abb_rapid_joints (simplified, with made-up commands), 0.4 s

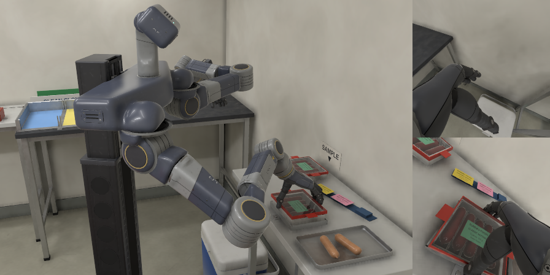R joints 16 65 -82 96 35 -75 55, 488 55 45, 1 4 -100, 92 40 3, 96, tips 14 -18 120, 21 113 120, 4 114 121, -13 113 118, -28 105 101. L joints 53 99 86 92 -61 -111 -57, 165 625 201, 45 -30 -84, -37 -92 13, 96, tips 15 12 123, 21 -106 124, 4 -106 125, -13 -107 122, -28 -104 102. Torso joints 521. Base. Camera 361 -1078 694, -14 92 -36, 99 14 -1
T_ROB_R: MoveAbsJ [16.1,64.6,-82.4,96.5,35.1,-74.9,55.1], v10, fine, tool0;
T_ROB_R: g_MoveTo 96.0;
T_ROB_R: Set_thumb [14.5,-17.9,119.6];
T_ROB_R: Set_index [20.7,113.4,120.1];
T_ROB_R: Set_middle [4.1,113.7,121.2];
T_ROB_R: Set_ring [-12.5,113.5,118.0];
T_ROB_R: Set_little [-28.1,105.3,101.2];
T_ROB_L: MoveAbsJ [52.9,99.5,86.3,92.5,-60.9,-110.5,-56.9], v10, fine, tool0;
T_ROB_L: g_MoveTo 96.0;
T_ROB_L: Set_thumb [15.0,12.0,123.1];
T_ROB_L: Set_index [21.1,-105.7,124.2];
T_ROB_L: Set_middle [4.0,-106.2,125.3];
T_ROB_L: Set_ring [-12.6,-106.9,121.5];
T_ROB_L: Set_little [-28.1,-104.4,102.2];
Set_torso [521.1];
Set_base [0.0,0.0,0.0];

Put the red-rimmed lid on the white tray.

T_ROB_R: MoveAbsJ [16.3,63.3,-83.2,96.0,33.6,-73.8,55.4], v30, fine, tool0;
T_ROB_R: Set_thumb [12.5,-5.7,122.6];
T_ROB_R: Set_index [20.7,102.0,124.0];
T_ROB_R: Set_middle [4.3,109.9,121.8];
T_ROB_R: Set_ring [-12.3,109.7,119.1];
T_ROB_R: Set_little [-28.2,105.9,101.0];
Set_base [0.2,0.0,0.0];
